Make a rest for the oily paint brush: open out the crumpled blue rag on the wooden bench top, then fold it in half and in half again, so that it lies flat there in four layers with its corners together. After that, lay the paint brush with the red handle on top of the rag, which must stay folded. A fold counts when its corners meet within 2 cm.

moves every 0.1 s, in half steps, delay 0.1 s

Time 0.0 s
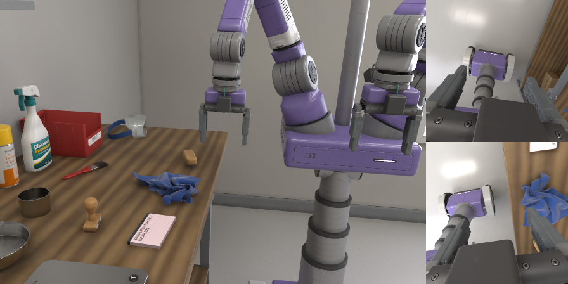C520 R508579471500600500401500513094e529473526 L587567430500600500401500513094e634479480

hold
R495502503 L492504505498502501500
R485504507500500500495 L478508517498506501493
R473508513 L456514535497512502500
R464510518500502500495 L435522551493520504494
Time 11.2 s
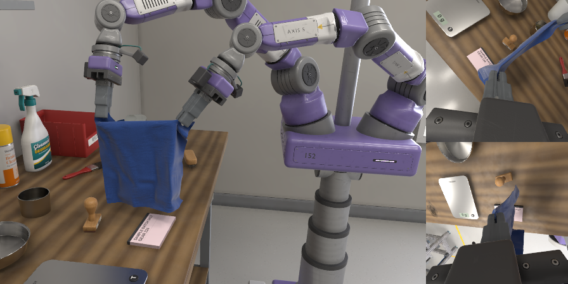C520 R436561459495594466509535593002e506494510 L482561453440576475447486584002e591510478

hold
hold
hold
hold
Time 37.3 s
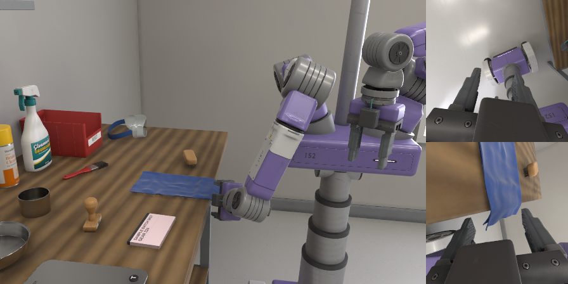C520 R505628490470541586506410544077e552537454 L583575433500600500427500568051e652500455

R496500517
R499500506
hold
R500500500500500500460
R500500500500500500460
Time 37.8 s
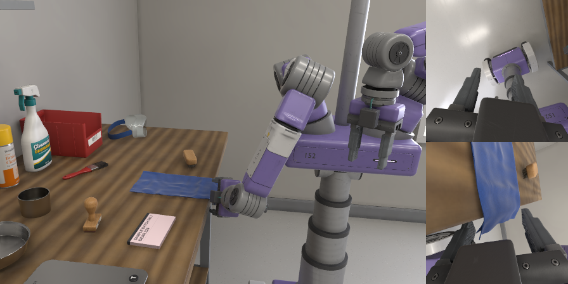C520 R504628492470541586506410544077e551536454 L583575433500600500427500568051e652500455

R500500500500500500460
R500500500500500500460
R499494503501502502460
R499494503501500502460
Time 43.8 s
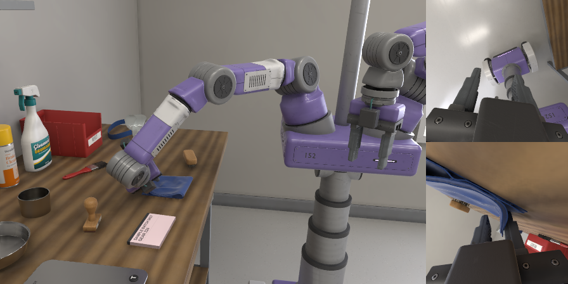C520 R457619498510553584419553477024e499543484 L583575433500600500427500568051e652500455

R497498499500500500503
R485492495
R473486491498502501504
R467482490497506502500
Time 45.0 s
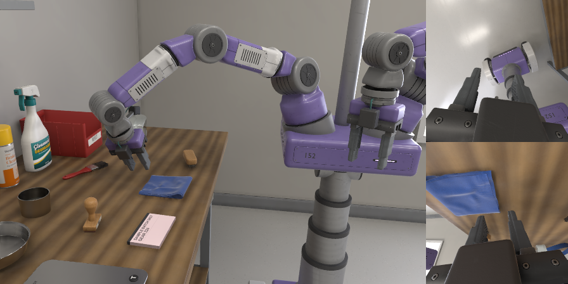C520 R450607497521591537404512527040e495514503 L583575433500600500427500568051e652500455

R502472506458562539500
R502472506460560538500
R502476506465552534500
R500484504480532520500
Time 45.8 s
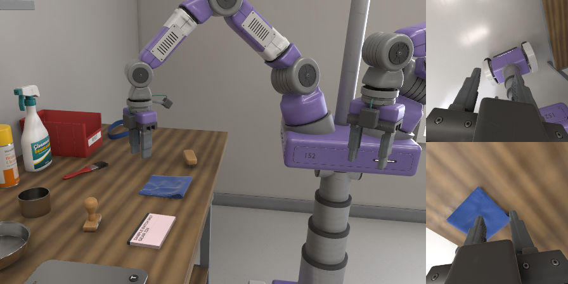C520 R450600499499600500427500568043e505492518 L583575433500600500427500568051e652500455

hold
hold
R500502500
hold
hold
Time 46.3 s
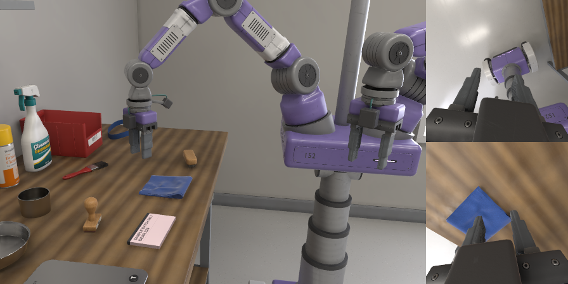C520 R450600499499600500427500568043e504493518 L583575433500600500427500568051e652500455

R514506500499514498504
R529514498499530498513
R547524496500544500500
R560530497500556500522
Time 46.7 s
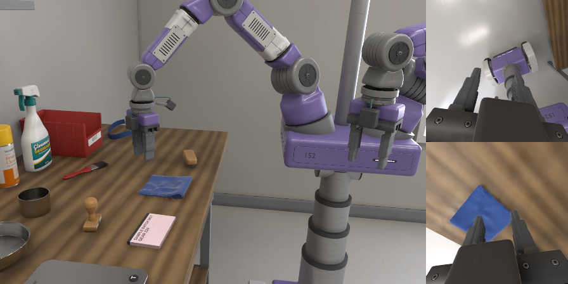C520 R454602498500600499437500578046e506491516 L583575433500600500427500568051e652500455

R566532496500562500500
R566532496500564500509
R566532496500564500500
R564534497500562500506
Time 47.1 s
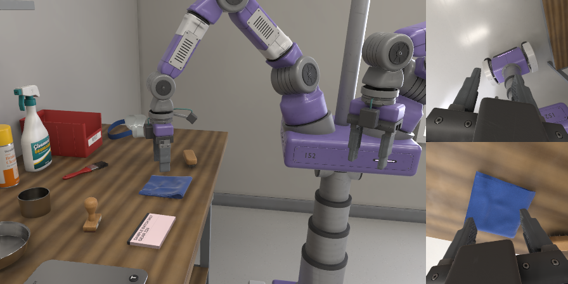C520 R468609497499600500479500598074e510489512 L583575433500600500427500568051e652500455

R557536497500554500500
R547536499499544498500
R526534500499526498500
R509532499
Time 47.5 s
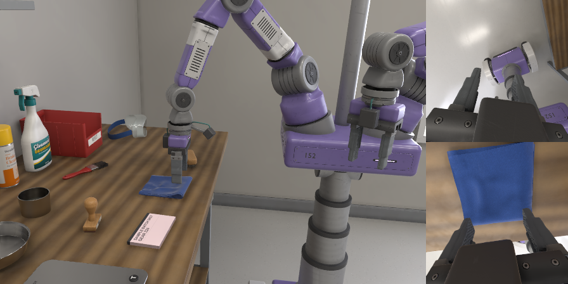C520 R480617497500600499516501599080e510491508 L583575433500600500427500568051e652500455

R502530499
R499524498500500500500
R500520500
R500514500500500500497
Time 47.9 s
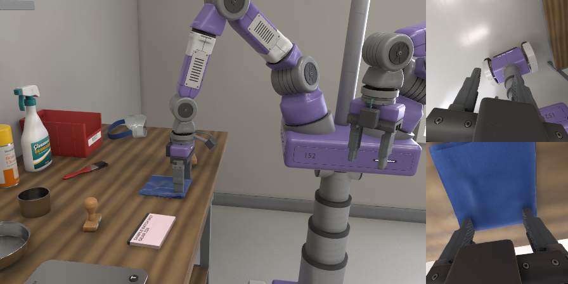C520 R480623496500600500518500598080e507495506 L583575433500600500427500568051e652500455

R498498501
R496478500500500500492
R489464502
R480458506500500500492
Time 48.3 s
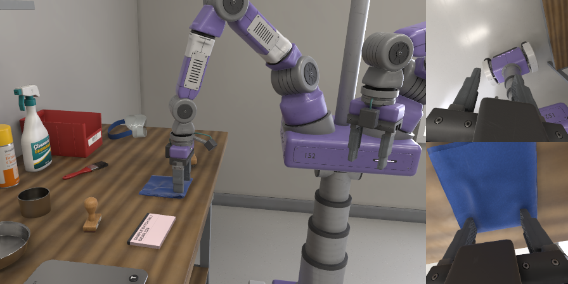C520 R479621497500600499518501598072e508492507 L583575433500600500427500568051e652500455

R457458511500500500493
R433460514500500500492
R416462518
R409462521500500500483
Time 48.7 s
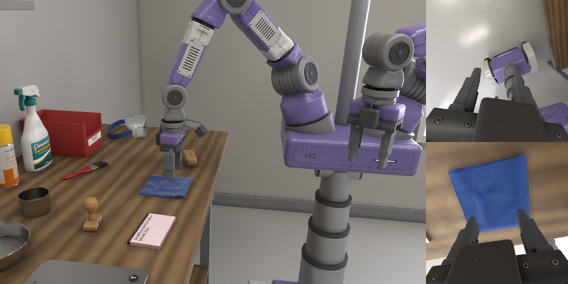C520 R469612499500600499518501598065e508491511 L583575433500600500427500568051e652500455

R407462522
R409464521500500500482
R423470516
R438476511
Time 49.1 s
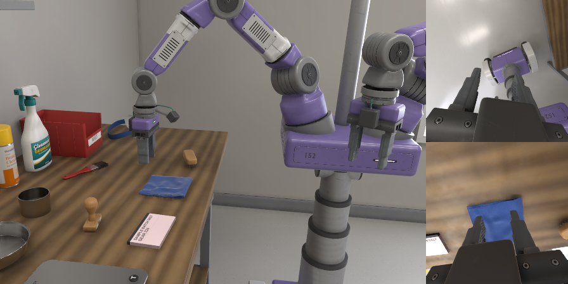C520 R449604504500600499518501598042e503495513 L583575433500600500427500568051e652500455

R466486505
hold
R500500500
hold
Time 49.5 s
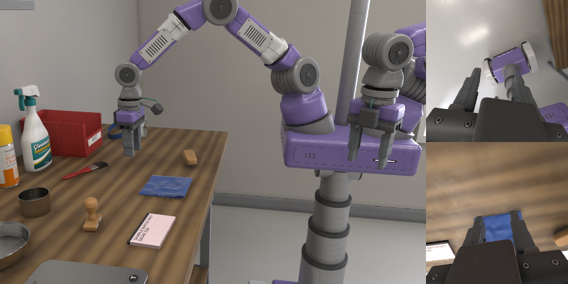C520 R443601505500600499518501598042e502497514 L583575433500600500427500568051e652500455

R497502502501498502500
R482504505500488507500
R464506507494476513500
R440510510490460521500
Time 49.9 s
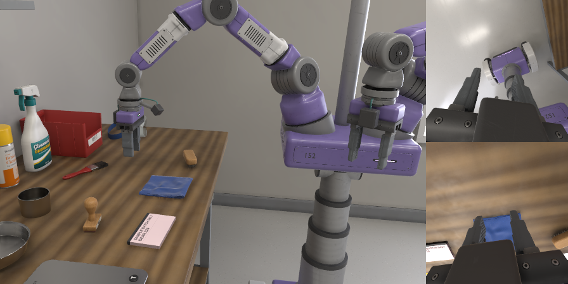C520 R441601506498600499514501599042e502497514 L583575433500600500427500568051e652500455

R420514513488448529500
R412516514487444532500
R410516515488442534500
R410516515487440535500
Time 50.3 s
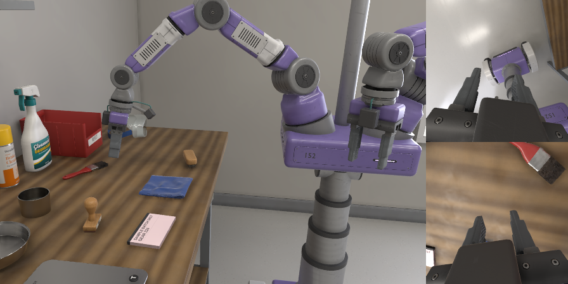C520 R423605509479597486473508596042e494504525 L583575433500600500427500568051e652500455

R407514514486440533500
R408516516486440533500
R417520515487444532500
R440530514490460525500
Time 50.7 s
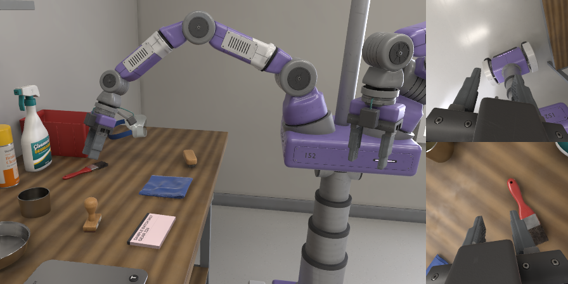C520 R404608513467588465433504574042e486521540 L583575433500600500427500568051e652500455

R465540513494476516500
R487542509
R500538507
R504524502498500501500
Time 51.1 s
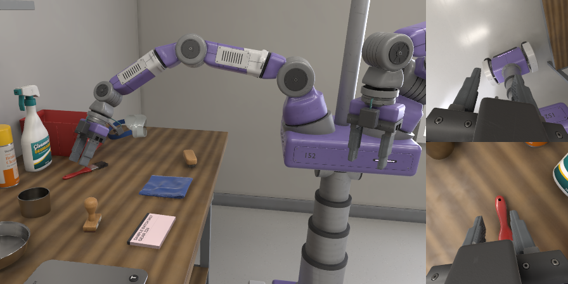C520 R397616515465583456422500562042e484533545 L583575433500600500427500568051e652500455

hold
hold
R500500500
R498502501
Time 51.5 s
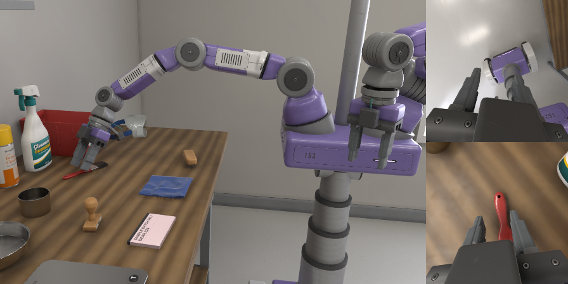C520 R398618515465583456422500562042e484533545 L583575433500600500427500568051e652500455

R497508502
R497514502
R494516502
R492514503
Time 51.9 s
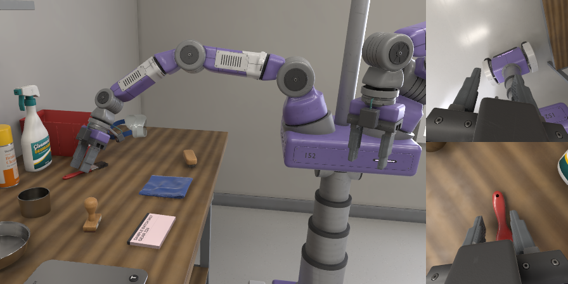C520 R397621516465583456422500562042e483536545 L583575433500600500427500568051e652500455

R497510502
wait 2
R502500499500500500460
R500500500500500500460
R500500500500500500460
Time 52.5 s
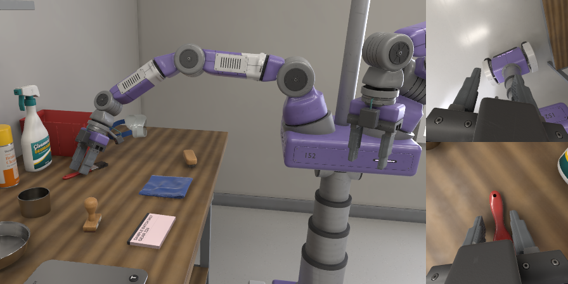C520 R397622516465583456422500562042e483538545 L583575433500600500427500568051e652500455

hold
R500500500500500500466
hold
hold
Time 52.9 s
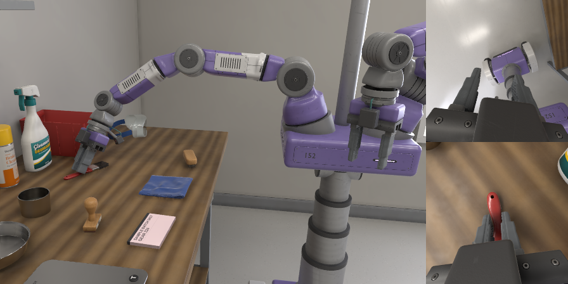C520 R397622516465582456422500562014e483538545 L583575433500600500427500568051e652500455

hold
R500496500
R500482500
R500462500
R500448500
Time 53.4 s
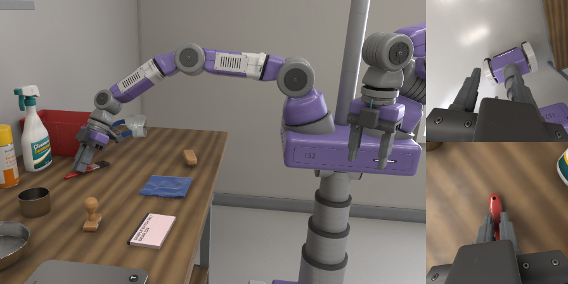C520 R397619516465583456422500562013e484534545 L583575433500600500427500568051e652500455

R501456502
R501480502
R500496500
hold
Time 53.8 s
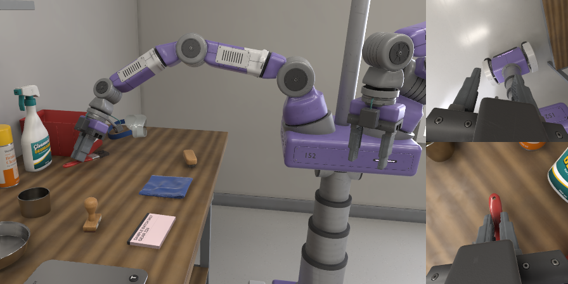C520 R397612516465583456422500562013e484530545 L583575433500600500427500568051e652500455

hold
R516494495500502500500
R537490488500504500500
R564484481500508500500
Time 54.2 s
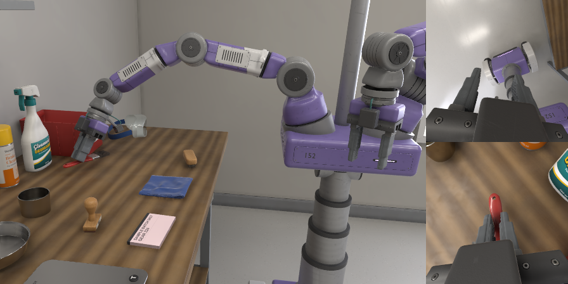C520 R399611515464583456422500563013e486525546 L583575433500600500427500568051e652500455

R585480474500510500500
R601484469500514500500
R610492465501514497500
R617500463501514497500
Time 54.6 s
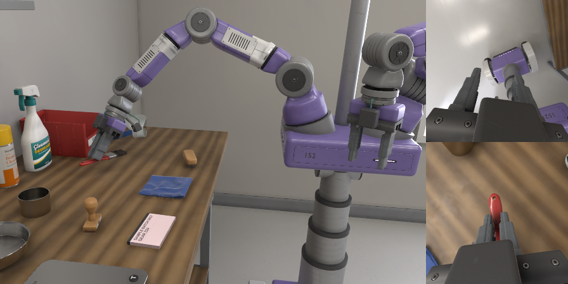C520 R418608509460582460429499570013e494506549 L583575433500600500427500568051e652500455

R617504463499514498500
R618506465499514498500
R618504465500514500500
R612504464500514500500
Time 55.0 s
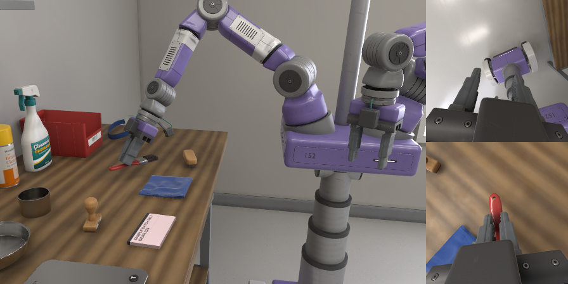C520 R443608501456583464437500577013e500500556 L583575433500600500427500568051e652500455

R603508465499512498500
R574524474501508497500
R541542486500504500500
R514546496500502500500 L498500501
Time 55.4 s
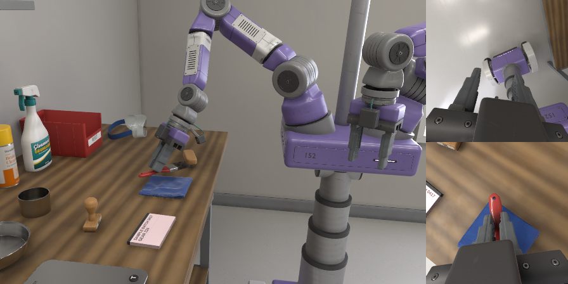C520 R461612494454583468443500582013e498505558 L583575433500600500427500568051e652500455

R502538499
R500530500e485536510
R502524499e488532510
R500514500
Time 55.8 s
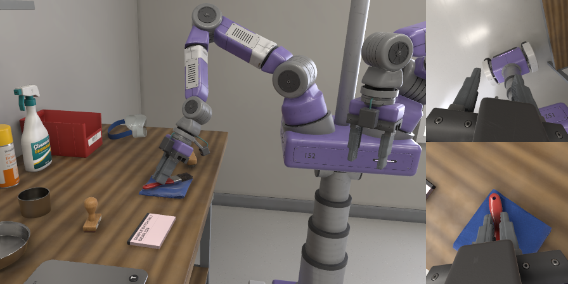C520 R463620494454583468443500582013e494513560 L583575433500600500427500568051e652500455

hold
hold
hold
R500500500500500500518
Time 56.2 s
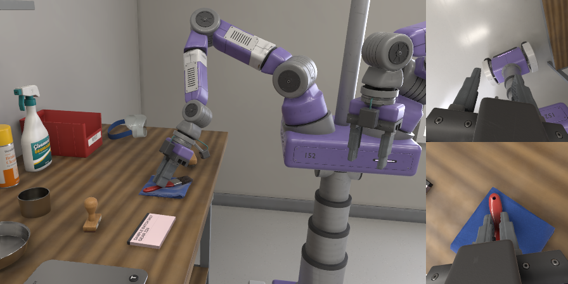C520 R462621494454583468443500582013e494514560 L583575433500600500427500568051e652500455

hold
hold
hold
hold
hold
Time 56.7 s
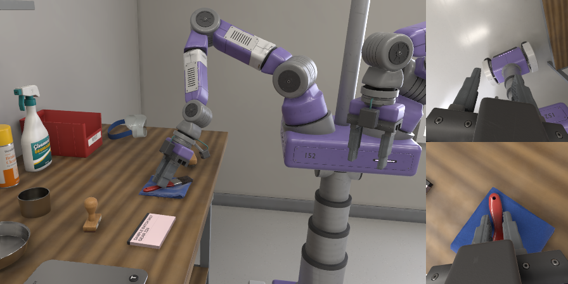C520 R462621494454583468443500582031e494514560 L583575433500600500427500568051e652500455

R501492502502500499500
R505476504502500496500
R507456507505500492506
R511440514509500487500
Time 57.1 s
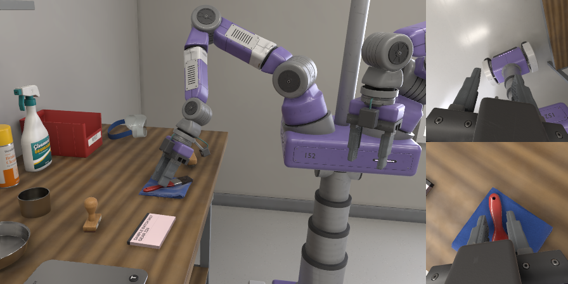C520 R463618495455583469443500582031e495510559 L583575433500600500427500568051e652500455

R510438515509500487511
R505456511506500491500
R498476508504500495500
R497484509502500496500
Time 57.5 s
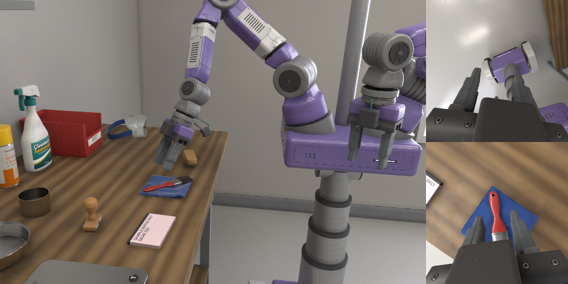C520 R465606497462589474443500582042e506490547 L583575433500600500427500568051e652500455

R496482512502500496500
R499480510504500495500
R499482510
R500486512504500495500e522480474
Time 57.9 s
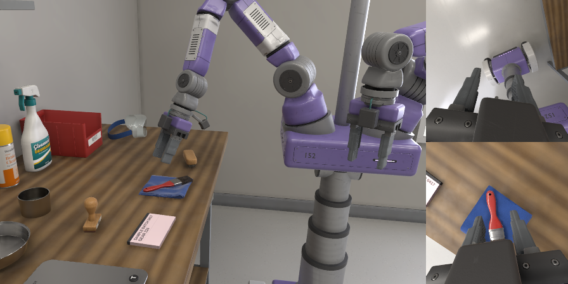C520 R464602500465590475443500582042e511484542 L583575433500600500427500568051e652500455

R504488514506500494500e523478462
R496480505e526476459
R493482500500500500500
hold
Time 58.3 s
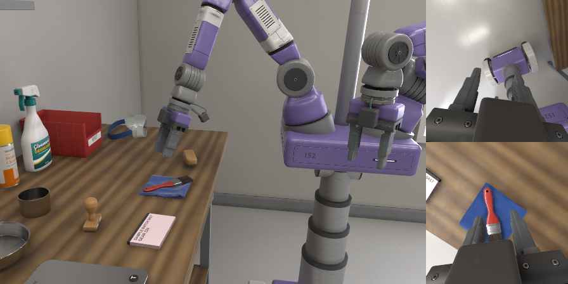C520 R464599501467592478443500582042e516480536 L583575433500600500427500568051e652500455

R498498504500502500506
R496496505e501500513
R497488509503500498500e502500529
R497482514504500495500e505498534
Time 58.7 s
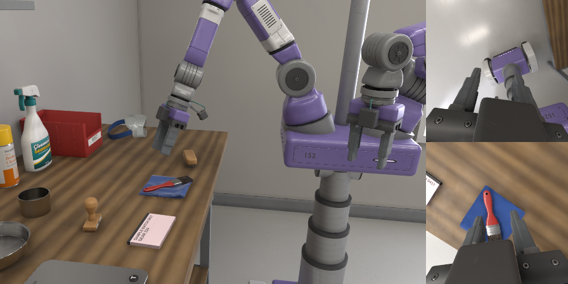C520 R463597502466592478444499583043e516480539 L583575433500600500427500568051e652500455

R497480514501500494500
R498480511501500494500
R498480511504498495500
R497480509
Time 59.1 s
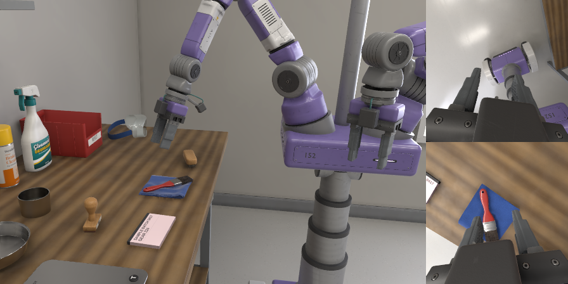C520 R462593505470593480444500583048e518479544 L583575433500600500427500568051e652500455

R495484508502500496500
R497490507
R498496504
hold
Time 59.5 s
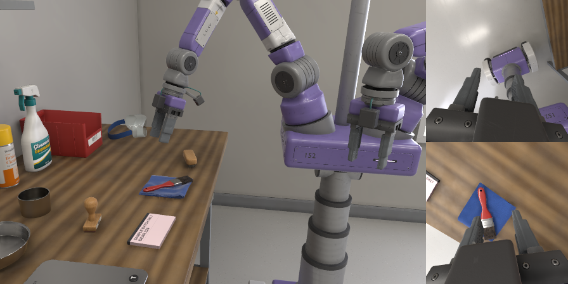C520 R462590507472594481444500583048e520479545 L583575433500600500427500568051e652500455

hold
hold
hold
hold
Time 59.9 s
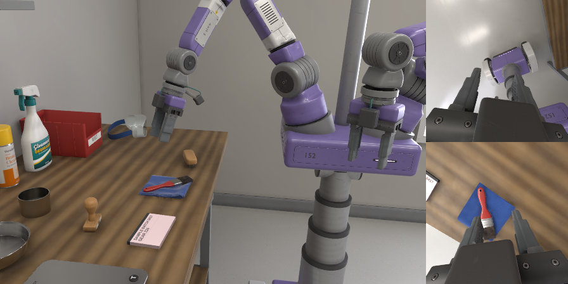C520 R462590507472594481444500583048e520479545 L583575433500600500427500568051e652500455

hold
hold
hold
hold
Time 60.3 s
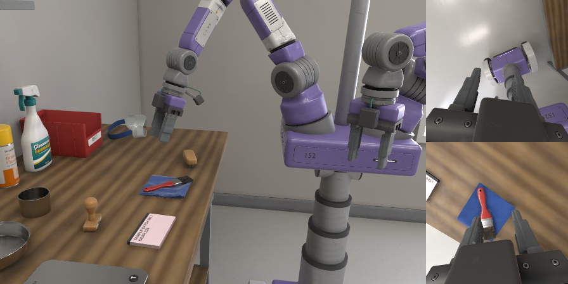C520 R462590507472594481444500583048e520479545 L583575433500600500427500568051e652500455

done
